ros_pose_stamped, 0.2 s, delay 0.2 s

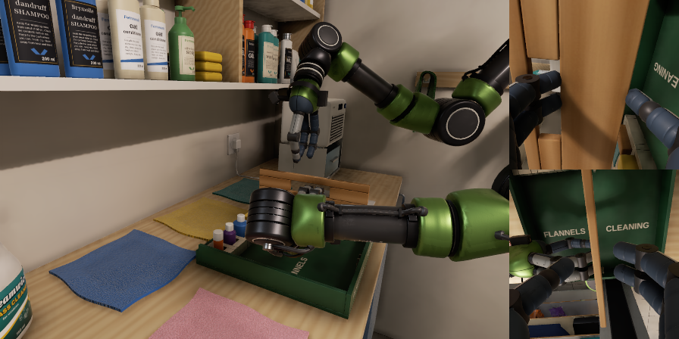R 568 74 244, 0 0 -100, -3 -100 0, 35, tips 0 -27 145, 12 25 146, -12 25 146. L 527 86 122, -2 -100 0, 0 0 -100, 57, tips 0 37 145, 12 -37 146, -12 -37 146. Base. Camera 371 696 386, 43 -86 -27, -89 -45 2
right_pose: {position: {x: 0.5680, y: 0.0740, z: 0.2441}, orientation: {x: 1.000, y: -0.016, z: 0.000, w: 0.001}}
right_gripper: {position: 0.0351}
right_thumb: {thumb_x: 0.0000, thumb_y: -0.0268, thumb_z: 0.1453}
right_index: {index_x: 0.0115, index_y: 0.0254, index_z: 0.1464}
right_middle: {middle_x: -0.0115, middle_y: 0.0254, middle_z: 0.1464}
left_pose: {position: {x: 0.5271, y: 0.0861, z: 0.1222}, orientation: {x: -0.007, y: -0.706, z: 0.708, w: 0.010}}
left_gripper: {position: 0.0567}
left_thumb: {thumb_x: 0.0000, thumb_y: 0.0372, thumb_z: 0.1452}
left_index: {index_x: 0.0115, index_y: -0.0366, index_z: 0.1465}
left_middle: {middle_x: -0.0115, middle_y: -0.0366, middle_z: 0.1464}
base: {forward: 0.0000, left: 0.0000, turn_left: 0.000}

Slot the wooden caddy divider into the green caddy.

right_pose: {position: {x: 0.5684, y: 0.0733, z: 0.2337}, orientation: {x: 1.000, y: -0.016, z: 0.000, w: 0.001}}
right_gripper: {position: 0.0357}
right_thumb: {thumb_x: 0.0000, thumb_y: -0.0271, thumb_z: 0.1453}
right_index: {index_x: 0.0115, index_y: 0.0258, index_z: 0.1465}
right_middle: {middle_x: -0.0115, middle_y: 0.0258, middle_z: 0.1465}
left_pose: {position: {x: 0.5270, y: 0.0862, z: 0.1224}, orientation: {x: -0.008, y: -0.706, z: 0.708, w: 0.010}}
left_gripper: {position: 0.0418}
left_thumb: {thumb_x: 0.0000, thumb_y: 0.0210, thumb_z: 0.1423}
left_index: {index_x: 0.0115, index_y: -0.0239, index_z: 0.1445}
left_middle: {middle_x: -0.0115, middle_y: -0.0239, middle_z: 0.1445}
